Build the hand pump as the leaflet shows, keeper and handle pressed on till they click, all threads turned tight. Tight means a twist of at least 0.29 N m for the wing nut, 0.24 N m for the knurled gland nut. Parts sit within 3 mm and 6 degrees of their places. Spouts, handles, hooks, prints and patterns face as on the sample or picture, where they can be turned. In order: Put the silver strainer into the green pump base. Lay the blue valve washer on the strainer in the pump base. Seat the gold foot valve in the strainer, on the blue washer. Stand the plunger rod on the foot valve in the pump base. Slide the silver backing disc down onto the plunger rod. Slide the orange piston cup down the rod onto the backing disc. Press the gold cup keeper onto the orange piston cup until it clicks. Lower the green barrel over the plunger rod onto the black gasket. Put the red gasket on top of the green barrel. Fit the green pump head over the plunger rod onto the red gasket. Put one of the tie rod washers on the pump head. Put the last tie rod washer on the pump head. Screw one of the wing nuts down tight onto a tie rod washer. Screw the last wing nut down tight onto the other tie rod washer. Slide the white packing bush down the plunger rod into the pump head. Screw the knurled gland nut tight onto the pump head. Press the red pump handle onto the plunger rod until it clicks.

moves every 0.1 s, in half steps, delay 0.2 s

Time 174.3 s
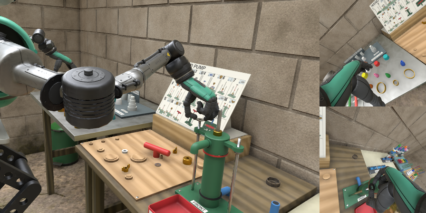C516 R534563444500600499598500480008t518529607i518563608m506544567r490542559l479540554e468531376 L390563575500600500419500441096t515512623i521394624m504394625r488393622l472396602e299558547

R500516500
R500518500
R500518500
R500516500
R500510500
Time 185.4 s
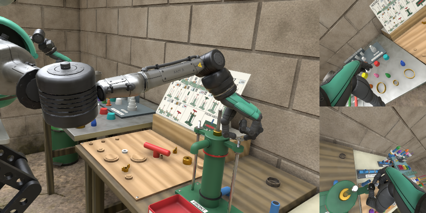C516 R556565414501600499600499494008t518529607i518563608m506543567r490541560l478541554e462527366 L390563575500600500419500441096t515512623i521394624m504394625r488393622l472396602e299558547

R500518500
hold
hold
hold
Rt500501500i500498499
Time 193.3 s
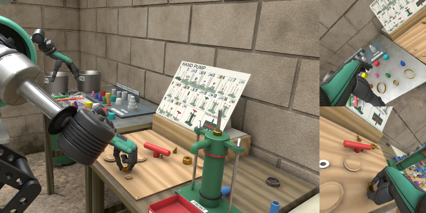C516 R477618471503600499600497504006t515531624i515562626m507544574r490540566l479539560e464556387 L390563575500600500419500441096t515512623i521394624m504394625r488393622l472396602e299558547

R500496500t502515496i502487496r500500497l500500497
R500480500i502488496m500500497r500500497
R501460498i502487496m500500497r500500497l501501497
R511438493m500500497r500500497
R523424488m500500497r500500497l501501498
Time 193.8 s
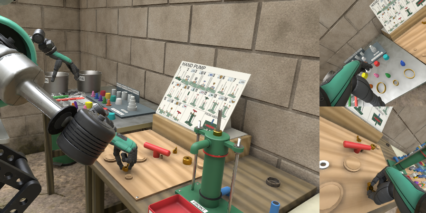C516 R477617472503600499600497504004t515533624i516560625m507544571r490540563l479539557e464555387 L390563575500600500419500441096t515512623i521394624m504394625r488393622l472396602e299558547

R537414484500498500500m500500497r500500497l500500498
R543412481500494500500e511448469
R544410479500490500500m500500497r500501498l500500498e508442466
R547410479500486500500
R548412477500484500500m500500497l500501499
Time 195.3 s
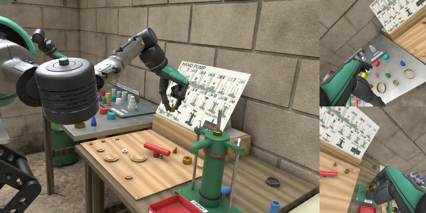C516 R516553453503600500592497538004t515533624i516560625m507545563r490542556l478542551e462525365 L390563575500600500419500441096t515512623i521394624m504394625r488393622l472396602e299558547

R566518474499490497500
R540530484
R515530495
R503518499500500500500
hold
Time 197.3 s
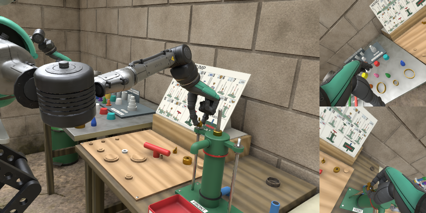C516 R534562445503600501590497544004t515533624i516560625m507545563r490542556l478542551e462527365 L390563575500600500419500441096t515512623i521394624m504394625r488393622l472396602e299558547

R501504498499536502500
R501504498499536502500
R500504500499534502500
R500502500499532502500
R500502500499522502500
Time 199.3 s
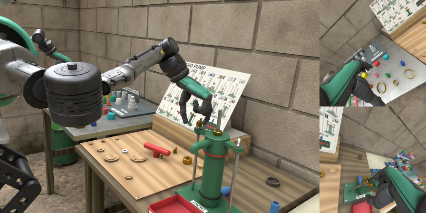C516 R529560440500600499600500497026t515520624i515576625m506545570r490540562l479540555e464527368 L390563575500600500419500441096t515512623i521394624m504394625r488393622l472396602e299558547

R470500543i500496500
R496500551i501495500r500500501l500500501
R519502548i501494500m500500501
R537502531
R549502508i501499500
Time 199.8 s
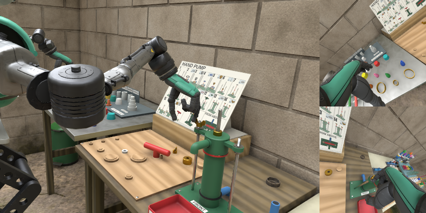C516 R523560448500600499600500497025t515519624i514574625m506544574r490540566l478539559e465529370 L390563575500600500419500441096t515512623i521394624m504394625r488393622l472396602e299558547

R547500479i500502500e499492497
R531500458i500504500
R504500449i499506500
R480500451i499506500
R462500466i498505500
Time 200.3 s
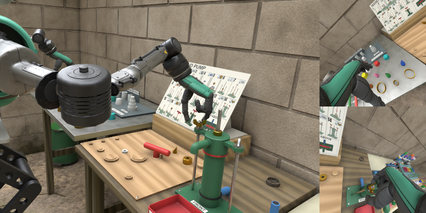C516 R532561446500600499600500497022t515519624i516569625m506544574r490541566l478539559e467529374 L390563575500600499419500441096t515512623i521394624m504394625r488393622l472396602e299558547

R452500491i499501500
R461500519
R476500537i500496500
R489500531i500495500
Ri501494500
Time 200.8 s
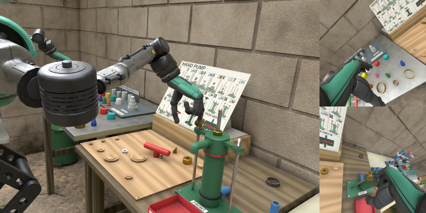C516 R523561442500600499600500497027t515519624i514579625m506544574r490541566l478539559e463526366 L390563575500600500419500441096t515512623i521394624m504394625r488393622l472396602e299558547

Ri502493500
hold
R499500506i502494500
R505500524
R515500539
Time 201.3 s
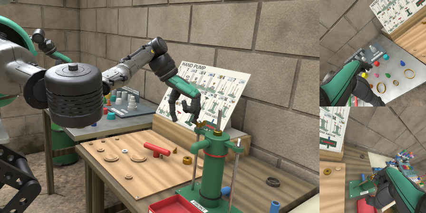C516 R522561445500600499600500497025t515519624i515574625m506544574r490541566l478539559e464528369 L390563575500600500419500441096t515512623i521394624m504394625r488393622l472396602e299558547

R533500531
R549500508i500502500
R546500480i499506500
R531500458i499508501
R505500447500500500500i499508501
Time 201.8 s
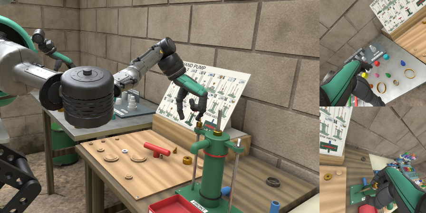C516 R530561450500600498600500497021t515519624i516567625m506544574r490541566l478539559e468531376 L389563576500600499419500441096t515512623i521394624m504394625r488393622l472396602e298558547

R482500451i499507501
R462500466i498506500
R451500488
R454500515i499498500
R467500536i500495500
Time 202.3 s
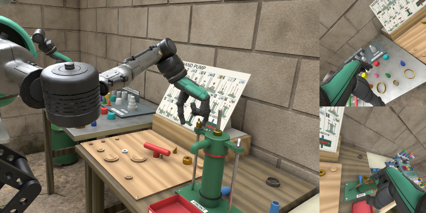C516 R527561440500600499600500497028t515519624i515580626m506544574r490541566l478539559e463527367 L390563575500600500419500441096t515512623i521394624m504394625r488393622l472396602e299558547

R492500549i501492500
R515500550i501491499e528514544
R534500536i502492499
R549500512
R547500483i501501501
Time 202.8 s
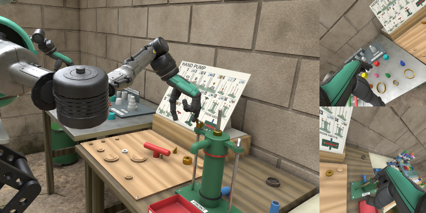C516 R524561450500600499600500497024t515519624i514572625m506544574r490541566l478539559e466529372 L390563575500600500419500441096t515512623i521394624m504394625r488393622l472396602e299558547

R534502462i500503501
R510502450i499505501
R485500450i499506501
R464500463i499506501
R452500484i499502500
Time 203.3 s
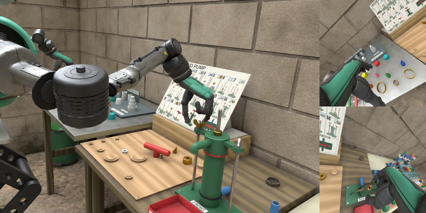C516 R532561444500600499600500498023t515519624i516572625m506544574r490541566l478539559e466529372 L390563575500600500419500441096t515512623i521394624m504394625r488393622l472396602e299558547

R454500512
R466500535i499496499
R488500549i500494499
R510500550i501493500
R532500537i502494500
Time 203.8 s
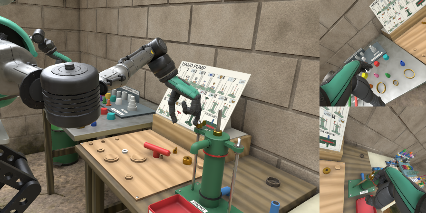C516 R522561444500600499600500497027t515519624i513579625m506544574r490541566l478539559e463527367 L390563575500600500419500441096t515512623i521394624m504394625r488393622l472396602e299558547

R547502515
R549502487
R537502464i500504501
R513500450i499505501
R490500450i499506501
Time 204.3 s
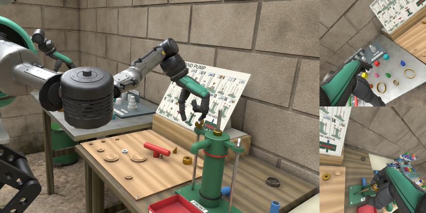C516 R531562449499600498600501497022t515519624i516569625m506544574r490541566l478539559e468531376 L390563576500600499419500441096t515512623i521394624m504394625r488393622l472396602e299558547

R467500462i498506500
R453500482
R457500510
R471500530i500496500
R484500528i501494500
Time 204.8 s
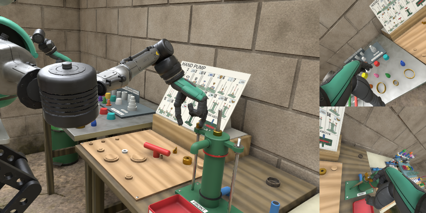C516 R525562440500600499600500497027t515519624i514580626m506544574r490541566l478539559e462527366 L390563575500600500419500441096t515512623i521394624m504394625r488393622l472396602e299558547

Ri501494500
Ri501493499
Ri502493499
R498498503
R499498509i502495500
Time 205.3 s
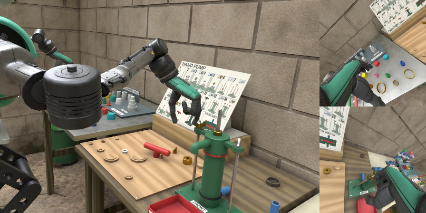C516 R523562444500600499600500497026t515519624i514576625m506544574r490541566l478539559e464528368 L390563575500600500419500441096t515512623i521394624m504394625r488393622l472396602e299558547

R499498513
R501500514e507494508
R501500514e504496505
R502498513e506504510
R505500512i500501500
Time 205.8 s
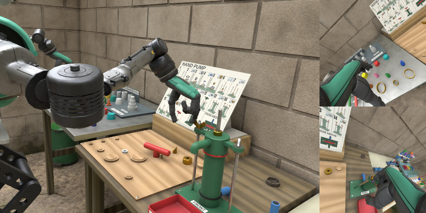C516 R522562446500600499600500497023t515519624i516571625m506544574r490541566l478539559e465528369 L390563575500600500419500441096t515512623i521394624m504394625r488393622l472396602e299558547

R508502509i500503501
R508500509i499505501
R509500508i499506501
R513500505i499507501
R514500504i499509501
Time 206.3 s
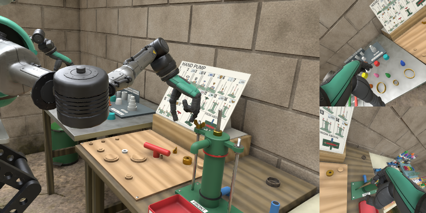C516 R524562449500600499600500497022t515519624i516569625m506544574r490541566l478539559e466529372 L389563575500600500419500441096t515512623i521394624m504394625r488393622l472396602e299558547

R515500502i499510501
R515500497i499511501
R516500496i498512501
R499500497500500500500
Ri498514500
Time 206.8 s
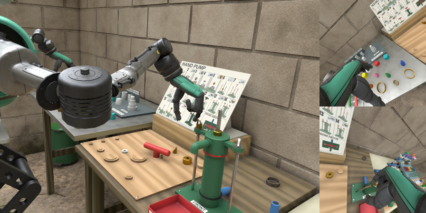C516 R526562451499600499600501498022t515519624i516569625m506544574r490541566l478539559e467530374 L389563575500600500419500441096t515512623i521394624m504394625r488393622l472396602e299558547

hold
Ri498510500
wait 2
R503480495501498498500
R500458496499494497500i498509500
R498438496500484496500i498508500
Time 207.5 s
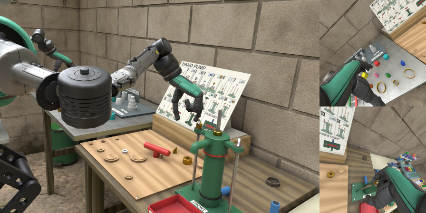C516 R525562451499600499600501498025t515519624i515575625m506544574r490541566l478539559e467530374 L389563575500600500419500441096t515512623i521394624m504394625r488393622l472396602e299558547

R495430497499472497500t500502500i500499500
R491430492498466496500t500504500i501490500
R485436487499462495500i502489500
R479446481499462495500t500503501i501494500
R475452476499462495500t500499501i500497500
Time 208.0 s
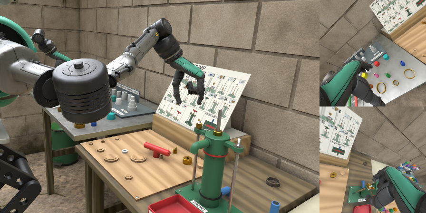C516 R524546450502600498598498517026t515521624i514579626m506544574r490541566l478539559e466526372 L390563575500600500419500441096t515512623i521394624m504394625r488393622l472396602e299558547

R472458477500462496500t500504499i500493499m500500499r500500499
R470464476499464497500t500501500i500497500m500499500r500499500
R469468473498464496500t501507499i501494499m500500499r500500499
R470472471499462495500t500499500i500501500m500500501r500500501
R469472473500462496500i500501500
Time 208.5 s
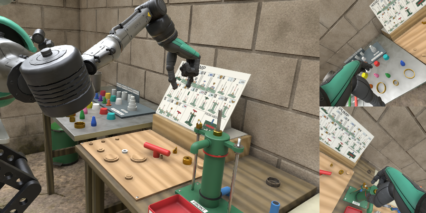C516 R517534444508600499586494551016t515525624i515569625m506543574r490540566l478539559e459520361 L390563575500600500419500441096t515512623i521394624m504394625r488393622l472396602e299558547

R469474473499462497500
R470476471498462496500
R472478472499462495500
R479484476499464495500
R486494480499464497500
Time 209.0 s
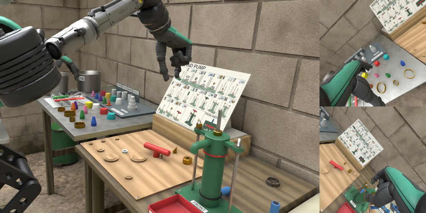C516 R509527436513599500562492578017t515524624i515570625m506543575r490540566l479539559e448514351 L390563575500600500419500441096t515512623i521394624m504394625r488393622l472396602e299558547

R495504485499462497500
R501512491498462496500
R509518496498462496500
R517524503499462495500
R523528509499462495500
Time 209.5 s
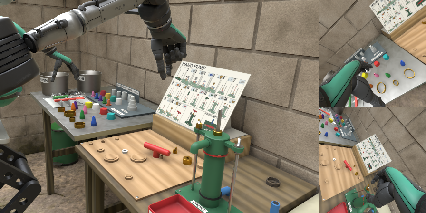C516 R506526432517598504531491595017t515524624i515570625m506543575r490540566l479539559e442512348 L390563575500600500419500441096t515512623i521394624m504394625r488393622l472396602e299558547

R527530513498462496500
R530532515499462495500
R531532514499464495500
R531532514499464495500
R533532515499462495500
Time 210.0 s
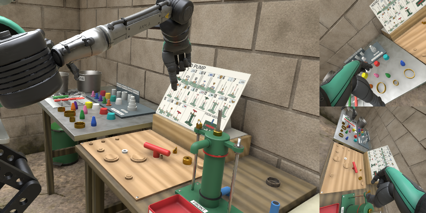C516 R513533434519598509495492600017t515524624i515570625m506543575r490540566l479539559e450516353 L390563575500600500419500441096t515512623i521394624m504394625r488393622l472396602e299558547

R535534516497462494500
R537534517497464494500e543520550
R538536518499464495500e543520557
R538538518499462495500e543520565
R540544519497462494500e538514566
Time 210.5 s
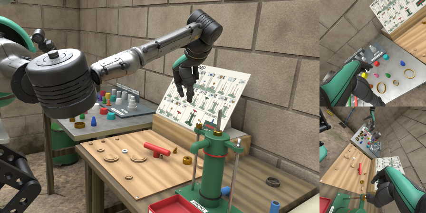C516 R522543439519597514461495592017t515524624i515570625m506543575r490540566l479539559e462522365 L390563575500600500419500441096t515512623i521394624m504394625r488393622l472396602e299558547

R538546518497464494500
R531554514499466495500
R522558510498470496500
R513550505498482496500
R505536503499492497500
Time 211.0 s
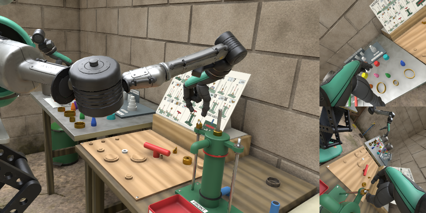C516 R532556443517597519431498573017t515524624i515570625m506543575r490540566l479539559e472527382 L390563575500600500419500441096t515512623i521394624m504394625r488393622l472396602e299558547

R500520500
hold
hold
Rt500502500i500498500
Rt500504500i500496500
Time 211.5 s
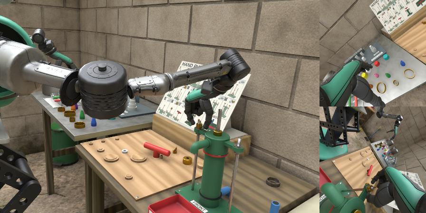C516 R534564444517596520425500566017t515524624i515570625m506543575r490540566l479539559e473529387 L390563575500600500419500441096t515512623i521394624m504394625r488393622l472396602e299558547

Rt500504500
Rt500504500i500496500
Rt500503500i500496500
Rt500501500i500498500r500500499
Rt501508498i501491498m500500498r500500498l500500499
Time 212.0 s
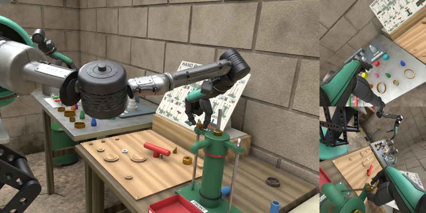C516 R534564444517596520425500566010t515529624i516565625m506543575r490540566l479539559e473529387 L390563575500600500419500441096t515512623i521394624m504394625r488393622l472396602e299558547

Rt499500500i500499500m500500499r500500499l501500500
Rt500507498i500493498m500500499r500500499l500500499
Rt501513496i502486495m500500497r500500497l500500497
Rt502518494i503482493l501500497
Rt501516495m500500497r500500497
Rm500500497r500500497l501501498
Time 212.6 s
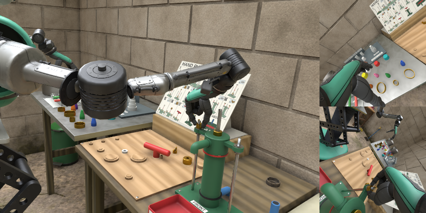C516 R533564444517596520425500566004t516533623i516561625m506543572r490540564l478539558e473529386 L390563575500600500419500441096t515512623i521394624m504394625r488393622l472396602e299558547

Rt501514495i502485494m500500497l500500498
Rt501513496i502486496m500500497r500500497l500500498
R500498500500502500500t501510497i502489497m500500497l500500498
R501498503496508502500t501509497i502490497m500500497r500501497l500501498
R502498504492512507500t501506498i501492497m500500497l500501498
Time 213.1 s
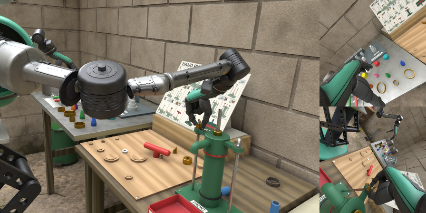C516 R533564444517596520425500566003t516534623i516560625m507544568r490540560l479540554e473529386 L390563575500600500419500441096t515512623i521394624m504394625r488393622l472396602e299558547

R501498505489514507500t500504499i500495498m500501498
R503498506489516507500t500502499i500497499r499502500l500501499
R504498505490522510500t501504499i500496499m500501501l500501500
R504498505489530515500t501508498i500493498m500500501
R504498505490532513500t502512497i501489497m500500499r500501499
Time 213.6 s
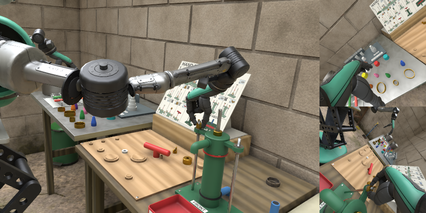C516 R534564445514598511433501574005t515532624i516561625m507544564r490541557l478541551e474528388 L390563575500600500419500441096t515512623i521394624m504394625r488393622l472396602e299558547

R505498503491532511500
R502498501494532510500t502508498i501494498l500500499
R502498501496534507500t502506498
R502500501498534503500t503505499i500496499
R502498501499532502500t504506499m500500501r500500501l501500501
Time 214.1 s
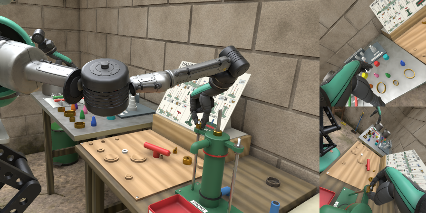C516 R534564445503600500456501590005t514532624i516560625m507545563r490543556l478542551e474528388 L390563575500600500419500441096t515512623i521394624m504394625r488393622l472396602e299558547

R502498501499532502500t505509498i500495499
R502500501500534500500t503507498e486494464
R501500498500534500500t503506499i500496499m500500501
R501500498500532500500t503504499i500497499m500500502r500499501l500499501
R503500499500532500500t504503500i500498500m500499503r500499502l500499502
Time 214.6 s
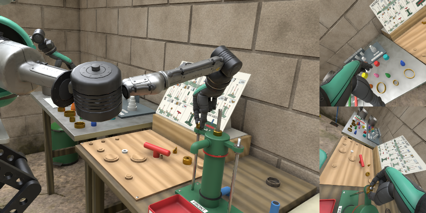C516 R534564445501600498486502599006t513531624i516560625m507545564r490543557l479542552e471528380 L390563575500600500419500441096t515512623i521394624m504394625r488393622l472396602e299558547

R503500499498534499500i499499500m500499504r500499503l500499503
R503500499498534499500t505503500r500499503
R503500499500534500500i499501500m500500503r500499503l501499503
R503500499500534500500m500500503
R504500498498534499500t506503500r500499502
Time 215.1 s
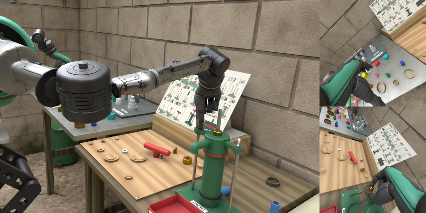C516 R534564445501600498516502599007t510530624i517560625m507543568r490542560l478540555e467527373 L389563575500600500419500441096t515512623i521394624m504394625r488393622l472396602e299558547

R504500498498534499500m500500502l500500501
R504500498500534500500r500500501l500500501
R504500498500534500500i498500500r500500501
R504500498498532499500
R504500498498526499500m500500501l500500501
